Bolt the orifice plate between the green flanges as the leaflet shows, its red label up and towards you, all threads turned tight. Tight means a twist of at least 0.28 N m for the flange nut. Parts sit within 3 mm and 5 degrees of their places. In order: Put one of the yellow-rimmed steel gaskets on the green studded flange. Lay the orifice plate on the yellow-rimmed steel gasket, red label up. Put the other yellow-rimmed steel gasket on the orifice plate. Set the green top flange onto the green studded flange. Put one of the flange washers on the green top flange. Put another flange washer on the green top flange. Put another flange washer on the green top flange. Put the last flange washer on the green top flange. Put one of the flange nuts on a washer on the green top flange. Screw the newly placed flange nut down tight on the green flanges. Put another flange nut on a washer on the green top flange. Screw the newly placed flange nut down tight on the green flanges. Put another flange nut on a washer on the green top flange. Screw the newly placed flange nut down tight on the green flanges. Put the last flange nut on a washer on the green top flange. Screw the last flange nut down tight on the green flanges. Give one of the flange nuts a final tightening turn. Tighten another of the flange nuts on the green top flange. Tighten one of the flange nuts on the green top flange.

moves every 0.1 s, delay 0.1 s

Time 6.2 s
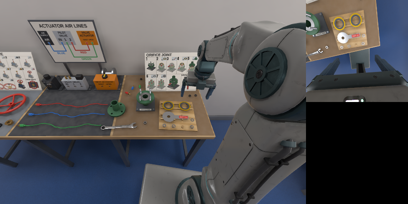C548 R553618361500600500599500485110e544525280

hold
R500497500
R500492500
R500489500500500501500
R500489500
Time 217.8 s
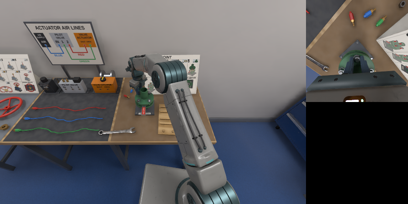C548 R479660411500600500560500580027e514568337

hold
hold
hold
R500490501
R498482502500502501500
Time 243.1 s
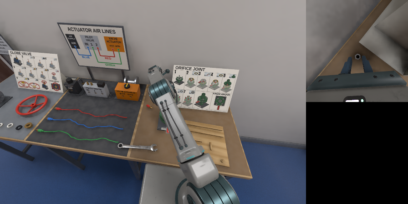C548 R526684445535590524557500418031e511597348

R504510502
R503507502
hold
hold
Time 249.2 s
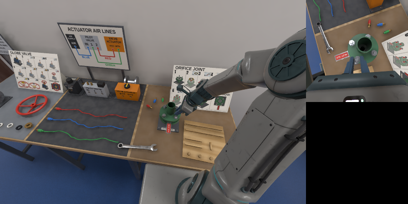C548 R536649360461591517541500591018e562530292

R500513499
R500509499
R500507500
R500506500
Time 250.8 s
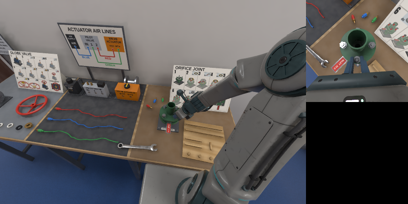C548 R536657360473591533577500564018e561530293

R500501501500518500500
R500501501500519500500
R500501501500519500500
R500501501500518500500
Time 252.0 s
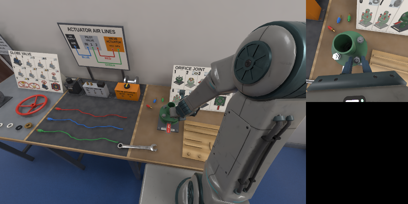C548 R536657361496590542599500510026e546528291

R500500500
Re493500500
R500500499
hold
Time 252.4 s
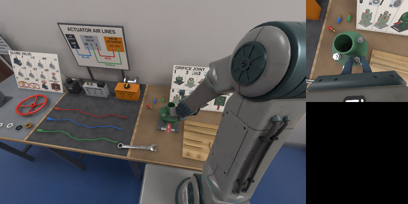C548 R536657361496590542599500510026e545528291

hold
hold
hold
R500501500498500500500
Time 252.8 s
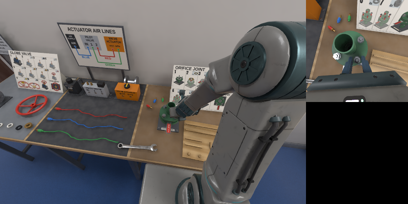C548 R536657360496590542599500510026e545527291

R500501500492500499500e482501503
R499501500487500499500
R502502498483501497500
R503502498483501497500e481506512
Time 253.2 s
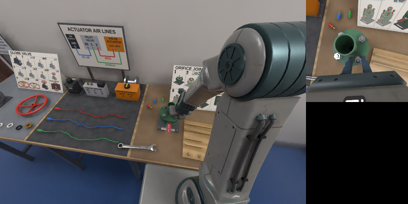C548 R536657361496595532599501511026e540528292

R501501499484500498500
R500501499485500498500
R501501500485500498500
R500501499487494498500
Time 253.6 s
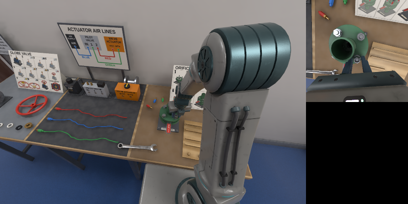C548 R536658360499600510599500510026e534530297

R501500500492477498500
R500500500498461499500
R500500500500453500500
R500500500500452500500
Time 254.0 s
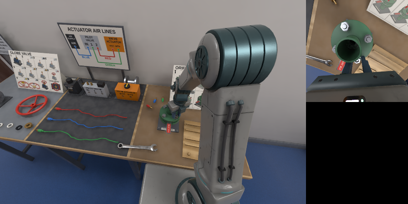C548 R536658360500600500588500547026e534532302

R500499500500452500500
R500499500500464500474
R500500500500500501500
R500501500500535501500
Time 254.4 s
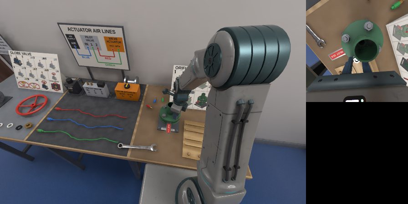C548 R536658360500600499550500587019e538532302

R500501501500551500500
R500501501500554500500
R500501501500555500500
R500501501500541500510
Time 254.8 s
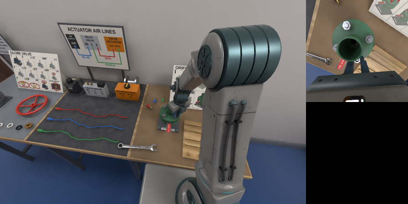C548 R536658360500600500594500534018e535532302

R500501501500501500508
R500501501500463500500
R500500500500446500500
R500499499501442500500
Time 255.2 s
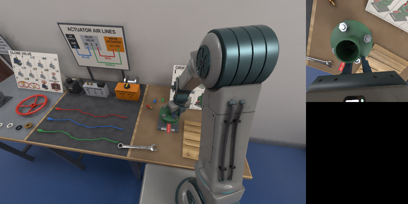C548 R536658360500600500590500545026e535532302

R500499500501442500500e509499499
R501500500500456500474
R500500500500498500500
R500500501500537500500
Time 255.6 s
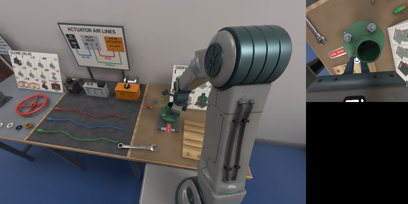C548 R536658360500600500542500591019e539532302

R500500501500555500500
R500500501500559500500
R500501501500559500500
R500500500500544500510
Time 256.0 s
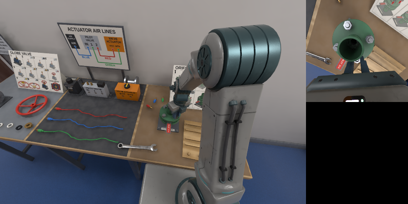C548 R536658360500600500593500536018e535532302

R500500500500502500508
R500501500500464500500
R501500500500445500500
R501500500500442500500
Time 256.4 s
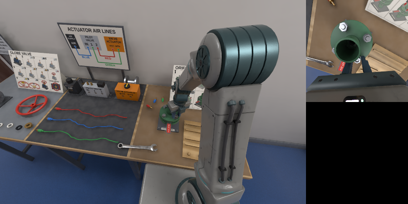C548 R536658360500600500590500544026e535532302

R500500500500442500500
R500500500500449500500
R500499500500470500500
hold
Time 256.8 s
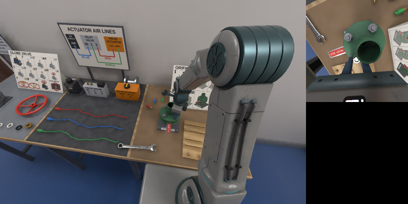C548 R536658360500600500534500594026e540532302

hold
R500500500500500500500
hold
hold
R500500500500524500474e491500499
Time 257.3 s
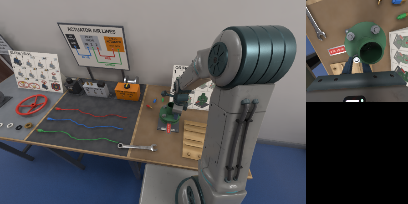C548 R536658360500600500531500595026e541532302

R500501500500547500500
R499500501500557500500
R499500501500558500500
R499500501500558500500
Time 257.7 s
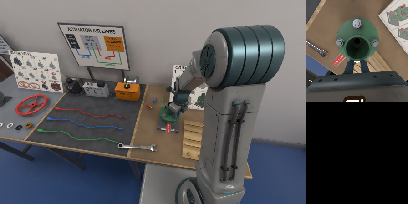C548 R536658360500600499581500558018e536532302

R499500501500550500510
R500500501500512500508
R500500500500470500500
R501500500501447500500
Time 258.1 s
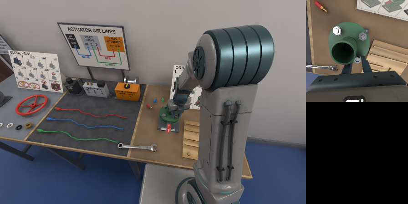C548 R536658360500600500598500522026e533532302

R501500500501442500500
R500500500500442500500
R500500500500450500474
R500500500500488500500
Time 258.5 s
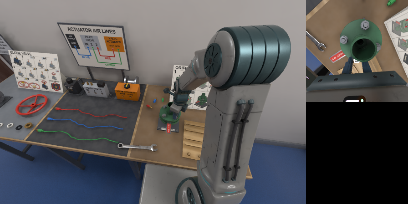C548 R536658360500600500551500586020e539532302

R500500500500531500500e490500499
R500500500500554500500
R500500500500558500500
R500500500500558500500
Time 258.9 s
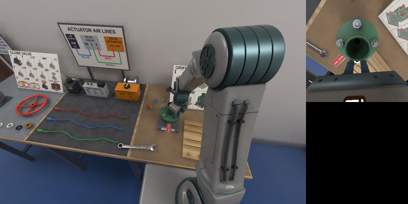C548 R536658360500600500581500558018e536532302

R500500500500550500510
R500500500500511500508
R500500500500469500500
R501500500500447500500
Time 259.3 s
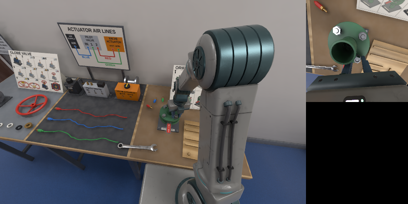C548 R536658360500600500598500522026e533532301

R501500500500442500500
R500500500500442500500
R500500500500450500474
R500500500500489500500
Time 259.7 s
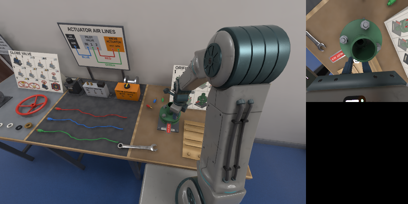C548 R536658360500600500551500586020e538532302

R500500500500531500500e490500499
R500500500500553500500
R500500500500558500500
R500500500500558500500
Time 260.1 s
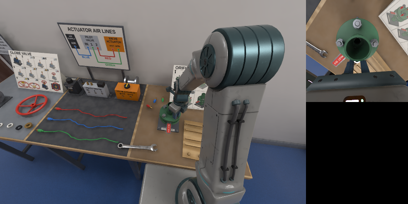C548 R536658360500600500581500558018e537532302

R500500500500550500510
R500500500500512500508
R500500500500470500500
R500500500500447500500
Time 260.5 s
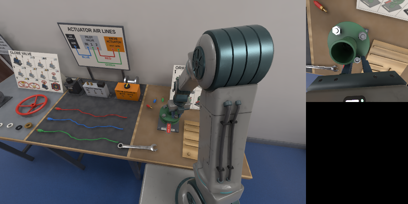C548 R536658360500600500598500521026e533532302

R500499500500442500500
R500499500500441500500
R501500500500449500474
R501500500500489500500
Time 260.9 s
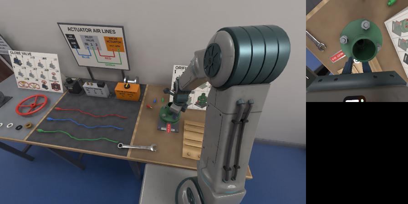C548 R536658360500600500551500586020e538532302

R500500500500531500500e490500499
R500500500500554500500
R500500500500558500500
R500500500500558500500
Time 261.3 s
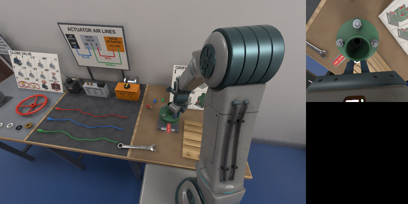C548 R536658360500600500581500558018e536532302

R500500500500550500510
R500500500500511500508
R500500500500469500500
R501500500500447500500
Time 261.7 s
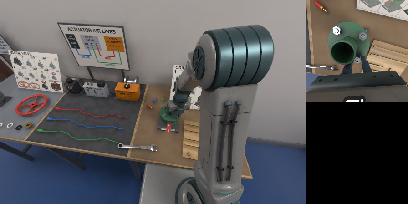C548 R536658360500600500598500522026e533532302

R501500500500442500500
R500500500500442500500
R500500500500450500474
R500500500500489500500
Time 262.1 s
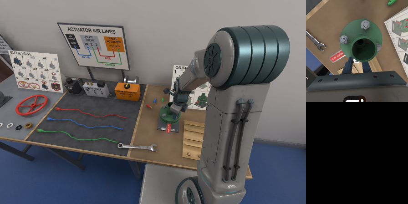C548 R536658360500600500551500586020e538532302

R500500500500531500500
R500500500500553500500e485500499
R500500500500558500500
R500500500500558500500
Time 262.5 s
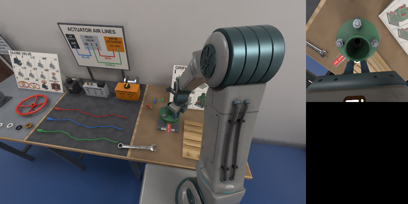C548 R536659360500600500581500558018e537532302

R500500500500550500510
R500500500500511500508
R500500500500469500500
R500500500500447500500
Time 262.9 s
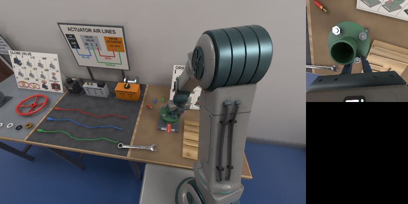C548 R536659360500600500598500522026e533533302

R500500500500442500500
R500500500500442500500
R501499500500446500500
R501499500500466500500
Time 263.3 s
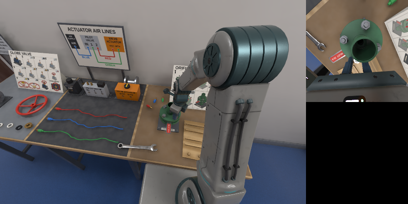C548 R536659360500600500550500586026e538532302

R500500500500487500500
hold
hold
R500500500500523500474
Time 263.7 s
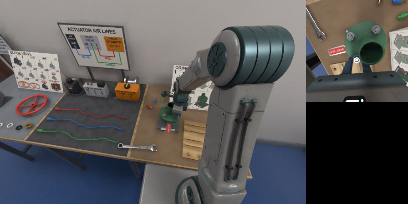C548 R536659360500600500531500595026e540532302

R500500500500546500500
R500500501500557500500e485500498
R500500500500558500500
R500500500500558500500
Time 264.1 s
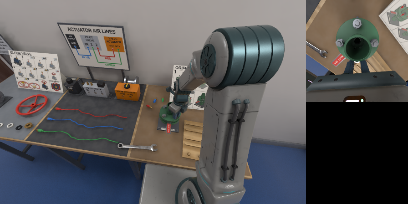C548 R536659360500600500581500558018e537532302

R499500500500550500510
R500500500500512500508
R500500500500469500500
R501500500500447500500
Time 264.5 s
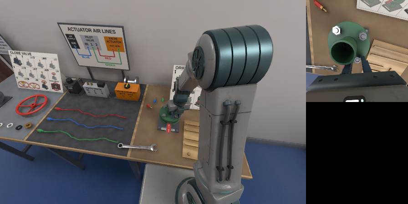C548 R536659360500600500598500521026e533533302

R501500500501442500500
R500499500501442500500
R500499500500450500474
R500500500500488500500
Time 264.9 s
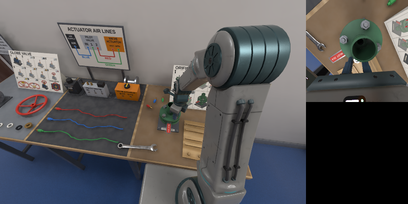C548 R536658360500600500551500586020e538532302

R500500500500531500500
R500500500500554500500e485501499
R500500500499558500500
R500500500499558500500
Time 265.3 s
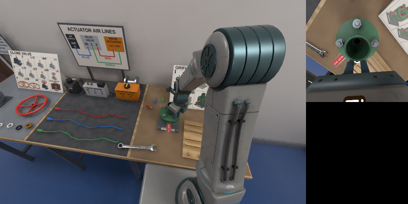C548 R536658360500600500582500558018e537532302

R500500500500550500510
R500500500500511500508
R500500500500469500500
R501500500500447500500
